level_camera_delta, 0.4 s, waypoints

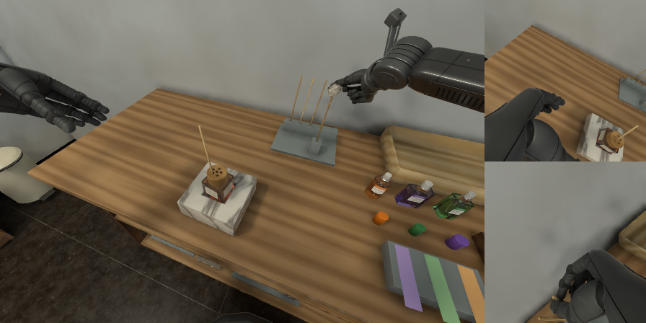R 304 260 569, -49 55 68, 87 32 37, 0, tips 18 26 125, 20 38 113, 5 34 93, -10 40 66, -21 40 59. L -265 187 280, 76 64 -7, 22 -36 -91, 96, tips 15 12 123, 21 -106 124, 4 -106 125, -13 -107 122, -28 -104 102. Base. Head -4 36. Camera 456, 1 72 69, 100 -1 0

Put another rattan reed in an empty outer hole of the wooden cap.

R500460500500500500500t500504499i499497498m500500500r500500500l500500500 L500500499 B500500500
